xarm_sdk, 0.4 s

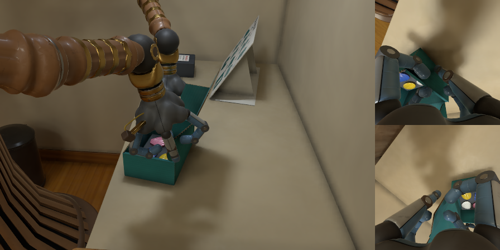R 477 -452 154, 27 -7 -96, 17 99 -3, 14, tips 0 0 179, 34 0 132, 0 34 132, -34 0 132. L 566 -132 45, -1 -20 -98, 39 90 -19, 13, tips 0 0 179, 34 0 132, 0 -33 127, -34 0 132. Base. Camera 251 -1121 689, 30 79 -53, 94 -34 3
right.set_servo_cartesian([477.1, -452.3, 154.4, -178.3, 16.2, 170.8])
right.set_gripper_position(63)
right.move_thumb(0.0, 0.3, 179.1)
right.move_index(33.8, 0.0, 132.4)
right.move_middle(-0.3, 34.3, 132.2)
right.move_ring(-33.8, 0.4, 131.7)
left.set_servo_cartesian([565.5, -132.4, 45.3, -169.1, 3.8, 157.1])
left.set_gripper_position(56)
left.move_thumb(0.0, -0.3, 179.0)
left.move_index(33.8, 0.0, 131.6)
left.move_middle(-0.1, -32.8, 127.3)
left.move_ring(-34.4, 0.1, 132.1)
base.move(0.0, 0.0, 0.0)

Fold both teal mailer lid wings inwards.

right.set_servo_cartesian([484.2, -446.5, 154.0, -178.3, 16.2, 170.4])
right.move_thumb(0.0, 0.8, 178.6)
right.move_index(34.5, 0.2, 133.0)
right.move_middle(0.4, 34.0, 132.0)
right.move_ring(-33.9, 0.4, 131.9)
left.set_servo_cartesian([565.8, -128.8, 32.4, -170.8, 3.5, 157.1])
left.set_gripper_position(90)
left.move_index(33.8, 0.0, 131.7)
left.move_middle(-0.6, -39.4, 144.9)
left.move_ring(-34.4, -0.1, 132.3)
base.move(0.0, 0.1, 0.0)
